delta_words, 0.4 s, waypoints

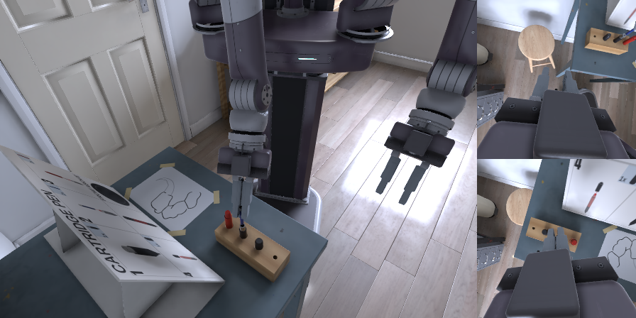R -19 454 349, -12 83 -55, -98 0 22, 6. L 265 422 353, -41 77 -48, -76 0 64, 30. Base. Camera 584, -4 67 74, 100 5 0

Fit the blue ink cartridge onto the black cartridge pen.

R down 4 close 1 L right 0 B500500500
